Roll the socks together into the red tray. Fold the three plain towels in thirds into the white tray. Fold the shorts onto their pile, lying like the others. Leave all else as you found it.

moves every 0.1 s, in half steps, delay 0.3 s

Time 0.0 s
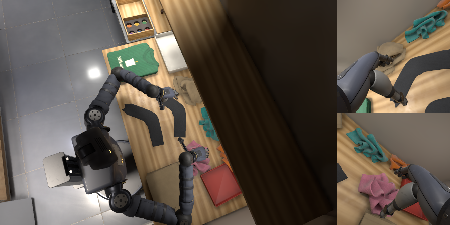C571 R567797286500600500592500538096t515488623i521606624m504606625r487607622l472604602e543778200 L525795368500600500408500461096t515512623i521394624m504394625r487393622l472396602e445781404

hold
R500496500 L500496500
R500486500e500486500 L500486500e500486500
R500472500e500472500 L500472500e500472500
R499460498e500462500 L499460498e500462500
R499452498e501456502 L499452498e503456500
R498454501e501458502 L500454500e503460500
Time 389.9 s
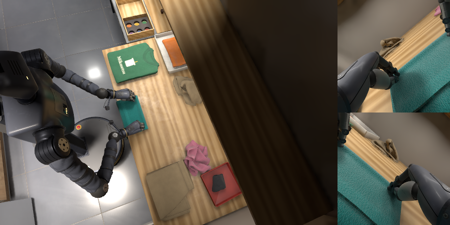C571 R479835337542586528572450548000t513550621i522547625m503548625r487547622l473549610e434779236 L463835383550587506414550489000t514457623i522448626m504448625r487449622l473447609e346793413

hold
Rm502488493
hold
hold
Rt507531480
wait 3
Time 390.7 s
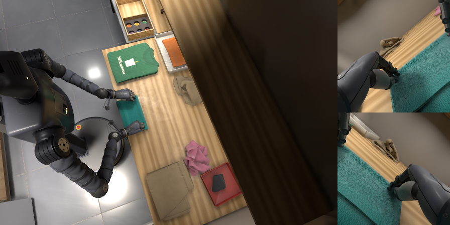C571 R479835337542586528572450548000t513551621i522547625m503548625r487547622l473549610e434779236 L463835383550587506414550489000t514457623i522448626m504448625r487449622l473447609e346793413

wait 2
R500502500 L500502500
R500504500
R499504498 Lt501494498i499506498m500501500r500504500l500504500
R500504500 Lt503478490i498514494m500506497
R500504500 L500502500t506465480i497522489m500510495
R500504500 Lt507462477i496524488m501510495
R501502502 L501502502t507466478
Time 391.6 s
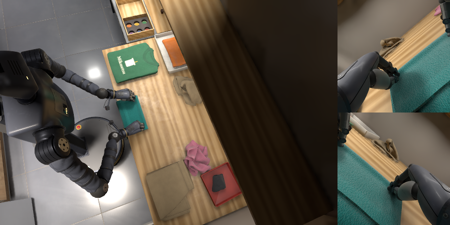C571 R479836337542586528572450547000t513551621i522547625m503548625r487547622l473549610e434779236 L463835383550587506414550489000t514456623i522448626m504448625r487450622l472448610e346793413

R504502502 L504500502t508468479
R508502503 L508500503i497522488
R514502504 L512502505m500511494
R518502505 L518502505
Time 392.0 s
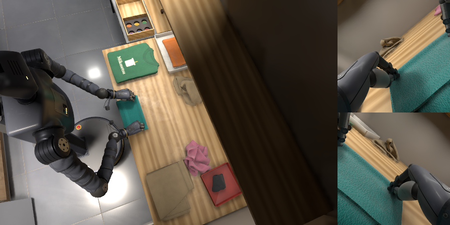C571 R479836338542586528572450547000t513551621i522547625m503548625r487547622l473549610e434779237 L463836384550587506414550489000t513449621i522451625m505448625r487453622l472451609e346793413

R522504507 L522500507
R526504509 L525500507m501511494
R529504509 L528502510
R530504511 L530502511
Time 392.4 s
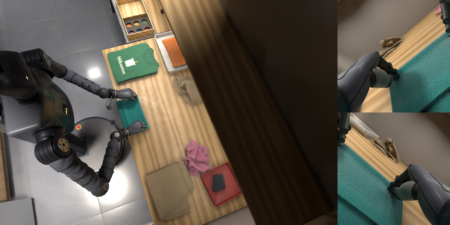C571 R482837339542586528572450548000t513551621i522547625m503547625r487547622l473549610e435780238 L466836385550586506414550489000t513449621i521452625m504448625r487453622l472451609e348793413

R530504511 L530502511
R530504511 L530500511
R530504511 L528502510
R529504509 L526502509
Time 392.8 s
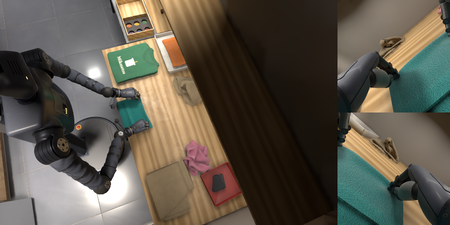C571 R488837341542586528572450548000t513551621i522547625m503547625r487547622l473549610e437780240 L472836387550587506414550489000t513449621i521452625m504448625r487453622l472451609e353794413

R526504509 L525502507
R522504507 L522502507
R518504505 L517502507
R514504504 L512500505
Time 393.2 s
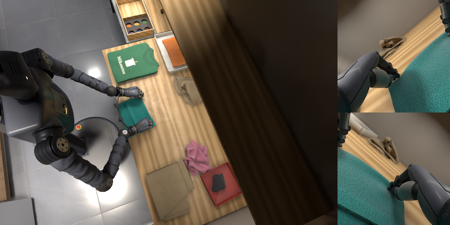C571 R494837343542586528572450548000t513551621i522547625m503547625r487547622l473549610e439780243 L478836389550586506414550489000t513449621i521452625m504448625r487453622l472451609e358794414

R510504502 L508502503
hold
hold
hold
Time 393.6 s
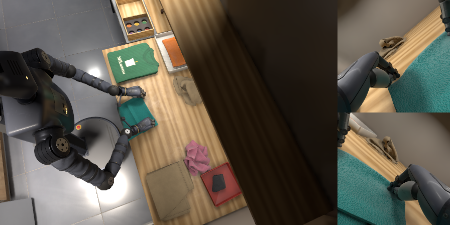C571 R497837344542586528572450548000t513551621i522547625m503547625r487547622l473549610e441780245 L481837390550587506414550489000t513449621i521452625m504448625r487453622l472451609e362794414

hold
hold
hold
hold
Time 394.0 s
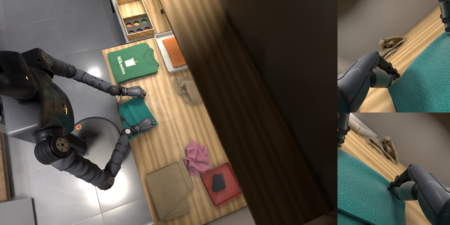C571 R498837344542586528572450548000t513551621i522547625m503547625r487547622l473549610e441780245 L481837390550587506414550489000t513449621i521452625m504448625r487453622l472451609e362794414

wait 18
L502488499
L500476497
L495474494
L486480491
L466488479
L450496470t507473484i498518491m501509495r500496500l500497500
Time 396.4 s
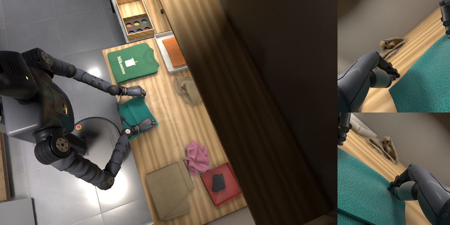C571 R498837344542586528572450548000t513551621i522547625m503547625r487547622l473549610e441780245 L481835390550586506414550489000t513449621i521452625m504448625r487453622l472451609e362793415

L456508474t505479488i499514494m501507497l500496500
L477518486t504486492i500510496m500505498e479504489
L492526494t504494496i503506498m500503499e492504491
L497528497t504500499i505501500m500502500
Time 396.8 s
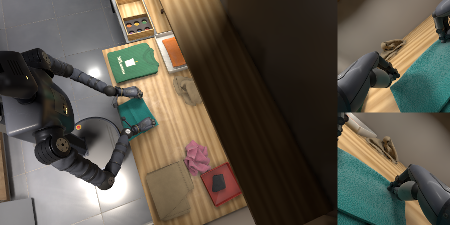C571 R498837344542586528572450548000t513551621i522547625m503547625r487547622l473549610e441780245 L474831386550587506414550489000t513449621i521451625m503448625r487452622l473451609e356793414

L500518500t500506501i500497501m501500501
Lt501497498i499503499m501502499r500504500l500504500
Lt504481491i498512495m501507496
Lt506468481i497520490m501511494
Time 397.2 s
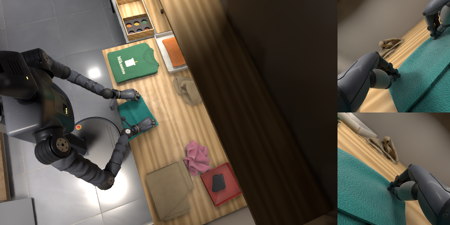C571 R498837344542586528572450548000t513551621i522547625m503547625r487547622l473549610e441780245 L471835384550587506414550489000t513450621i523452625m502447626r487449622l472447609e353794411

Lt506468480m502511494
Lt506475484i495515492
L498502501t507479486i499517491
L500502503i499517490
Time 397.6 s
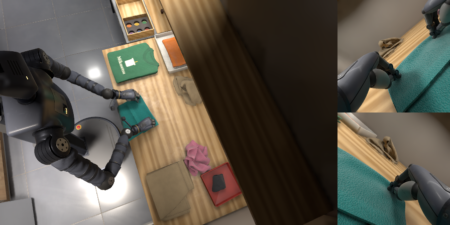C571 R498837344542586528572450548000t513551621i522547625m503547625r487547622l473549610e441780245 L471837384550586506414550489000t514444618i524456624m502449625r487453622l472451610e353795411

L501502502t507479486i498518489m502510494
Li498518490
Li498516491
Lt508480487
